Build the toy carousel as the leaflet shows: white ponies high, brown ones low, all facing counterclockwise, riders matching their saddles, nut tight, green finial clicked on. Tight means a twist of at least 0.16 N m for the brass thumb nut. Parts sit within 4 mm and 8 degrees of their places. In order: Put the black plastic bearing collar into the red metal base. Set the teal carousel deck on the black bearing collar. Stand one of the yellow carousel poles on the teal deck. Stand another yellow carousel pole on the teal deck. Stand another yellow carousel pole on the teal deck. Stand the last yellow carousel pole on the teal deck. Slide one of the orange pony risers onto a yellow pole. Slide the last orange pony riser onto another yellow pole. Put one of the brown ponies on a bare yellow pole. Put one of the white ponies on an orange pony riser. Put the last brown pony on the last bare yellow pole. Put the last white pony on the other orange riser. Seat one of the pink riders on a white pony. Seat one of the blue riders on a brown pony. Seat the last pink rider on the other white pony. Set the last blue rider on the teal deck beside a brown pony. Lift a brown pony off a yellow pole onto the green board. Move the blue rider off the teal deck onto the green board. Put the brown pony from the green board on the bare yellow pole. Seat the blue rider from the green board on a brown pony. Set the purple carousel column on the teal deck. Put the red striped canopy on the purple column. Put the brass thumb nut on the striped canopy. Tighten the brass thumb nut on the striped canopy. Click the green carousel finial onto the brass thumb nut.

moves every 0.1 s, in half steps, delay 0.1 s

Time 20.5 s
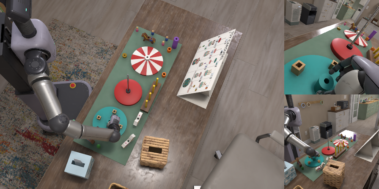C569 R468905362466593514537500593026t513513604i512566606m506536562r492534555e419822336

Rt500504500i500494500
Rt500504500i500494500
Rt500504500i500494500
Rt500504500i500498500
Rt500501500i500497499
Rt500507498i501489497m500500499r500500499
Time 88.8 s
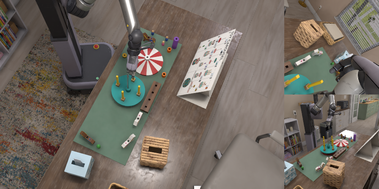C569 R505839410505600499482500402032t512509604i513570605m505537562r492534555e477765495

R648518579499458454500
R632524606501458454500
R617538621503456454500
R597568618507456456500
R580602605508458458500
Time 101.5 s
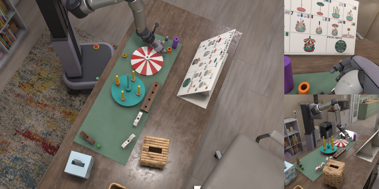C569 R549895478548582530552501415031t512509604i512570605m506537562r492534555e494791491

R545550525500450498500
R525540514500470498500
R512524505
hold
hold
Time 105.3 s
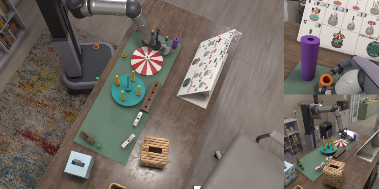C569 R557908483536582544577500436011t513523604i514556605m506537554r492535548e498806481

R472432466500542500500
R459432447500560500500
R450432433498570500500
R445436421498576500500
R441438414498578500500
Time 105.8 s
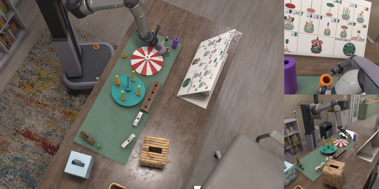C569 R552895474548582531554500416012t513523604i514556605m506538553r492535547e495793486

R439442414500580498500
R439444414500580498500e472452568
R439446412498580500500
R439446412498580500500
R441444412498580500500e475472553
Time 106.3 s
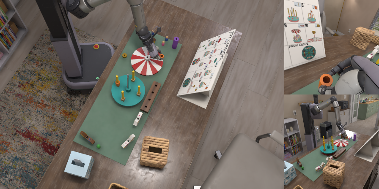C569 R540883456557582502504500400012t513523604i514556605m506538553r492535547e491784497

R443444412500580498500e477464511
R445446413500578498500t502511497i500489497r500501500e478454461
R443448412502578500500e478450427
R441450412502578500500
R441450412502580500500
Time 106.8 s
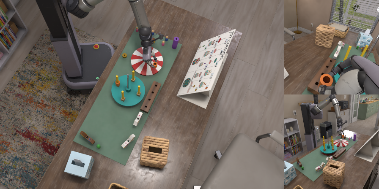C569 R530872437552581472453500412012t514523604i512556605m506538553r492536547e487778498

R441450414502580500500
R441450412502580502500
R443454412502578502500
R445456413500578502500
R449464417500578500500
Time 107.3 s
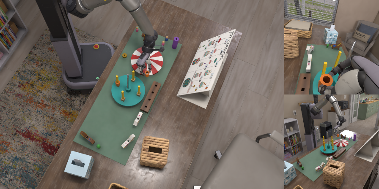C569 R518862419530582451415501448012t514523604i512556605m506538553r492536547e483773479

R452474423500576500500
R462498438500562500500
R471520452498544500500e510538461
R482526473498524500500e511530481
R491518487t499511497
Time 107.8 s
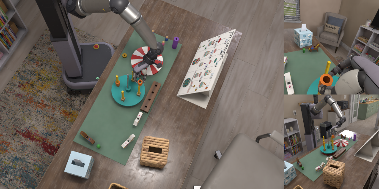C569 R509860405507582443401501489012t514523604i512556605m506538553r492536547e483778466

hold
hold
hold
R498502502
R496504502
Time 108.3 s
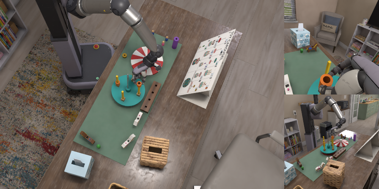C569 R509861404505582443400501491012t513523604i512556605m506538553r492536547e484781465

R494504504
R494506504
R496510504502500500500
R498512502
R498514502
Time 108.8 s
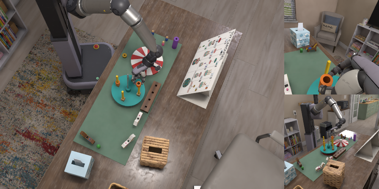C569 R508862404505582443400501491012t513523604i512556605m506538553r492536547e484781465

R500516502
R500518502
R500522502
R498528502
R498536502
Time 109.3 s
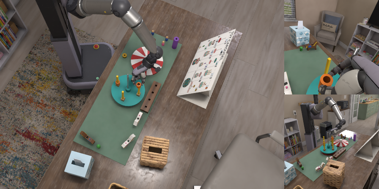C569 R508866404505582443400501491011t514523604i512556605m506538553r492536547e485782464

R500544500
R502552500
R502558500
R500564502
R500566502
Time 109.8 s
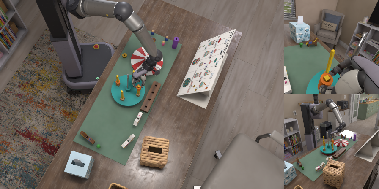C569 R508875404505582443400500491011t513523604i512556605m506538553r492536547e487788463

R500566502
R500560502
R500554502e514536503
R500546500e512532503
R500538500e508524502
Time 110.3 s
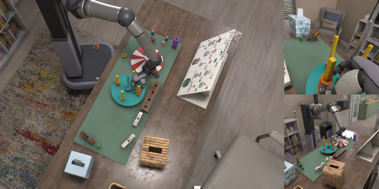C569 R509886404505582443400500492011t513523604i512556605m506538553r492536547e490798462

R500530502
R500522502
R500516502
hold
hold
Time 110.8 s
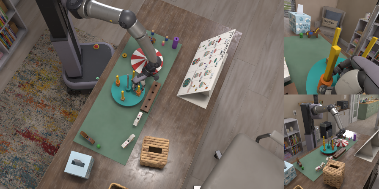C569 R509891404505582443400500491011t513523604i512556605m506538553r492536547e492803462

hold
hold
R498500500
Rt500508498i501491498
Rt500503500i500497500
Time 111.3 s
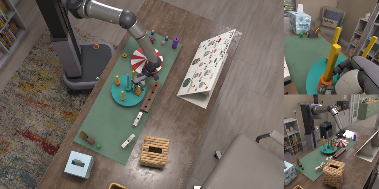C569 R509892404505582444400501491011t512523604i512556605m506538553r492536547e492803462

R500498502t500499500i500501500
R500496502t500498500i500502500
R500492502t500497500i500503500
R498478502500498500500t500496500i500504500
R498460502500492500500t500492500i500508500m500499504r500498504
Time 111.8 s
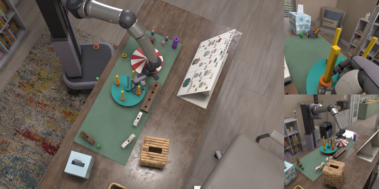C569 R509891404505582443400500491016t512520605i512559605m506538553r492536547e492802462

R498444504506474502500i500506500m500499506r500499504
R496436508512452503500i500504500m500499506r500499504
R495432516518430507500t501497500m499500505r500499504
R496430528519418509500m499500504r500499504e452378533
R497434544521412511500i500501500e447384541
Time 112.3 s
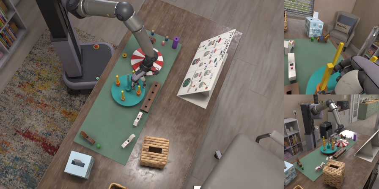C569 R509880405518586452406500466026t512512605i512566605m505537560r492534553e488789464

R501440558521410513500e447394547
R502452568519408517500r500500501e447408549
R504464576517408519500
R505478582513408521500
R507488585511408523500
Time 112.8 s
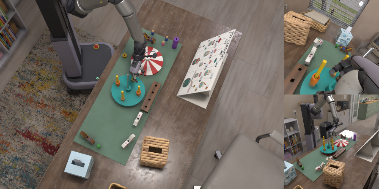C569 R510870417530593479443500418027t513512605i512567605m505537562r492534555e480770473

R509496587509408523500
R509502589507408524500
R509506589503410524500
R509508591500410526500
R509510591497408524500
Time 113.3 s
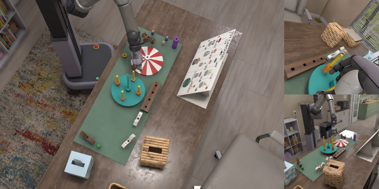C569 R512869435521598500502499400027t513512605i512567605m505537562r492534555e475764483

R509512591495408524500
R509512591493408522500
R511510593489408521500
R511510593487408519500
R510510595483408517500
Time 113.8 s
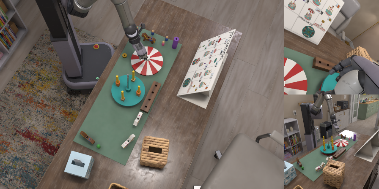C569 R513871452503600502560500420027t513512605i512567605m505537562r492534555e471760481

R510510595481408515500
R508510595479408513500
R508510595479408511500e494494504
R506512595477408509500e496496502
R506514595478408505500e500500502
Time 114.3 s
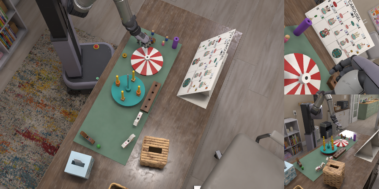C569 R515872470496599488595500470027t513512605i512567605m505537562r492534555e470760482

R507516593478408501500e504502508
R505518592478408499500e510506509
R505520592478408495500
R503526590478408493500
R503532584481408489500
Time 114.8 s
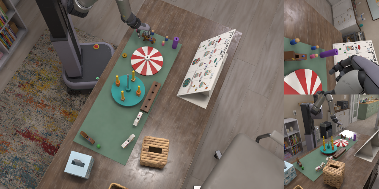C569 R517875487508596473595501532027t513512605i512567605m505537562r492534555e473762484

R502540576481408487500
R500546566483408485500
R499550554485408483500
R498554540487410481500
R496556526491426483500
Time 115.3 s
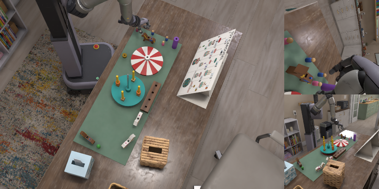C569 R518882501534590474558501581027t513512605i512567605m505537562r492534555e481769483

R495556514495446488500
R496542508
R498526504500486496500
hold
hold
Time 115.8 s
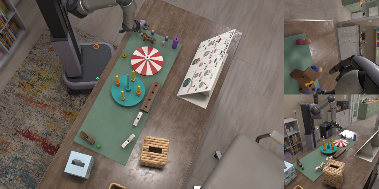C569 R518890503547587484532501595027t513512605i512567605m505537562r492534555e488779479

hold
hold
R498518504t500505500i501495500
R498534504
R500546504t500505500i500495500e516534497
R500548504t500505500i500495500e516536495
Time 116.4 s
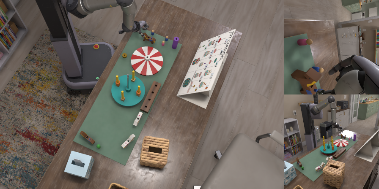C569 R518892503547587484532500595023t513515605i513564605m505537562r492534555e489781479

R500540502t500504500e512528497
R498530502t500504500i500495500
R498518502t500504500i500495500
Rt500505500i500495500
Rt500505500i500495500
